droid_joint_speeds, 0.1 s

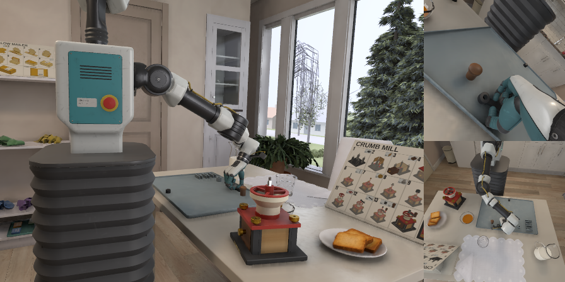R joints 1 63 63 93 -101 -132, 228 -579 753, 0 0 -100, -29 96 0, 7, tips 17 27 106, 19 54 106, 6 44 73, -10 40 64, -22 39 58. Torso joints 327. Base. Camera -980 -33 1143, 94 -33 -12, -33 -94 3

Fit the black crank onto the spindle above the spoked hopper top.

[0.00, 0.00, 0.00, 0.00, 0.00, 0.00, 1.00, 0.006, 0.017, -0.003, 0.003, -0.013, 0.002, 0.000, 0.001, -0.016, 0.000, 0.000, -0.016, -0.001, 0.010, -0.011, 0.000, 0.000, 0.000, 0.00]
